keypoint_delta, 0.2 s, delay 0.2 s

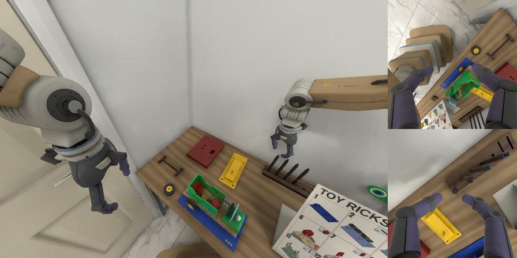R 397 473 386, 21 98 5, 24 0 -97, 33, tips 0 -25 146, 0 24 146. L -182 317 145, 1 100 1, -4 0 100, 65, tips 0 42 146, 0 -40 147. Base. Head -7 41. Camera 1413, 0 66 75, 100 0 0

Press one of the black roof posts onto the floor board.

R502529494500498507502499498t500500500i500501500 L500500500500500504500500495t500500500i500500500 E500500
